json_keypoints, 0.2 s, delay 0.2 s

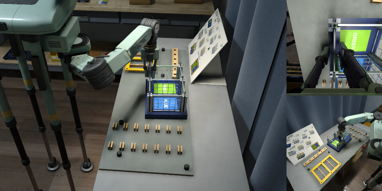R 570 26 952, 1 0 -100, 100 6 1, 23. Base. Camera 636 -1171 1767, -6 78 -62, 100 8 0
{"arm": {"points": [568.1, 25.6, 1072.2, 548.3, 24.2, 951.9, 591.3, 26.9, 952.5]}, "base": [0.0, 0.0, 0.000]}

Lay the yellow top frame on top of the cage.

{"arm": {"points": [567.2, 27.6, 1090.3, 547.4, 26.5, 970.0, 590.3, 28.5, 970.6]}}
